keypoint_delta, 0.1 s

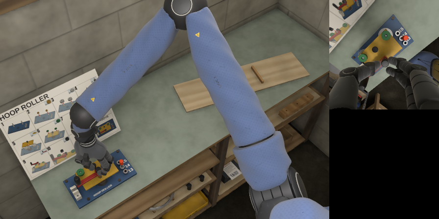R -272 1278 729, 1 100 -1, 98 -1 -20, 16, tips 0 -21 176, 15 19 178, -15 16 177. Base. Camera 1407, -1 79 62, 100 2 0

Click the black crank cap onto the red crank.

R500487501468501505534499492t500481501i500518501m500521501 B500500500
